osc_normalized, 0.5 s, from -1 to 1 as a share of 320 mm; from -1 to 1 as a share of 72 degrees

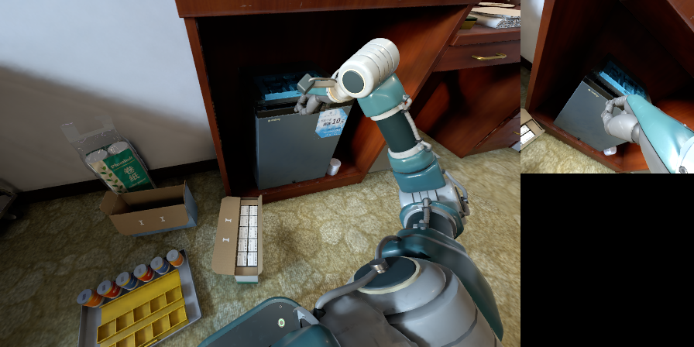R 473 -385 646, 13 -4 -99, 96 -23 14, 0, tips 33 79 95, 28 108 124, 6 40 66, -10 38 59, -22 36 57. Base. Head -28 48. Camera 121 -41 944, 59 -31 -74, -47 -88 0

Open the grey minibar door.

[0.281, -0.057, -0.099, -0.002, 0.001, -0.006, 1.00, 0.000, 0.000, 0.000, -0.001, -0.004, 0.001, 0.000, 0.000, 0.000, 0.000, 0.000, 0.000, 0.000, 0.003, -0.007, 0.000, 0.000, 0.000, 0.000, 0.000]
